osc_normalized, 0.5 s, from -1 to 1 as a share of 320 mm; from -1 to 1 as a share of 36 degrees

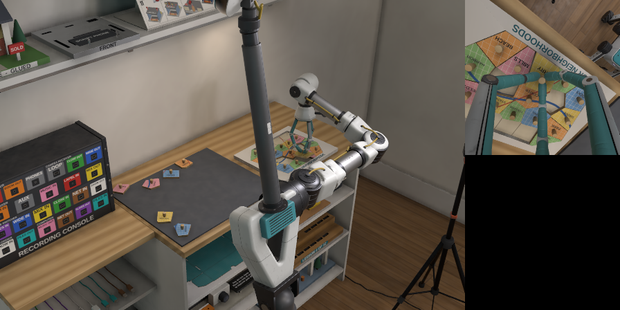R 390 -617 56, -7 6 -100, -6 100 6, 8, tips 0 -11 198, 9 5 198, -9 5 198. Base. Camera -839 1088 1332, 59 -61 -53, -72 -69 0

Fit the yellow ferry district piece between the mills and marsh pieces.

[0.003, -0.003, -0.032, 0.000, 0.000, 0.000, 1.00, 0.000, 0.000, 0.000, 0.000, 0.000, 0.000, 0.000, 0.000, 0.000, 0.000, 0.000, 0.000]
